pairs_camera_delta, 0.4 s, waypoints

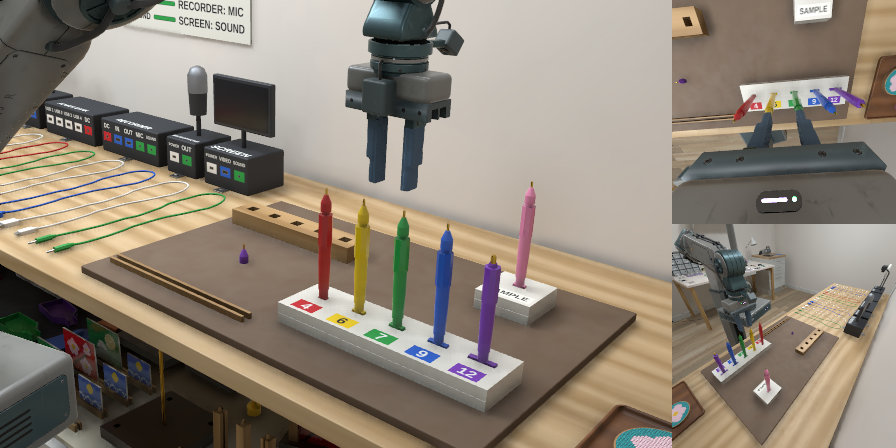R 65 -56 911, -3 94 34, 77 24 -60, 34. Camera 1281, 3 -94 -35

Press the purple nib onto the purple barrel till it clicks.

position x=-99 y=+23 z=+125 rotation rx=+0.1 ry=-0.1 rz=+0.2
